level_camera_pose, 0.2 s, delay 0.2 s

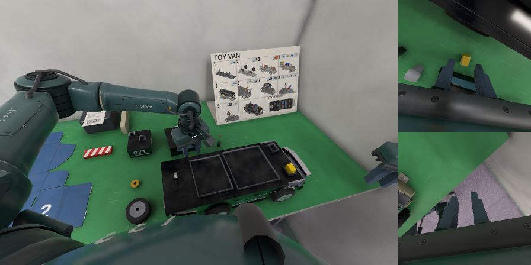R 475 395 206, 1 100 1, 96 -1 -27, 23. L -26 459 348, 0 100 1, -88 1 -47, 36. Base. Head 16 46. Camera 509, 0 72 70, 100 0 0
R619599302501600501596499473023 L494615337500600501412501453036 B500500500 E500500

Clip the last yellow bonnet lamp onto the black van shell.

L493619337501600501411501455036 E499500
